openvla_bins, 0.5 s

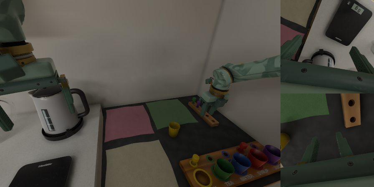R 330 96 588, -3 81 59, 97 -11 20, 40. L -226 50 273, 0 87 50, -88 24 -41, 110. Base. Head -28 30. Camera 1363, 0 -87 -50

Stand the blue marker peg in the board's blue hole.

165 99 180 144 128 131 92 128 128 128 128 128 128 255 128 128 128 128 128
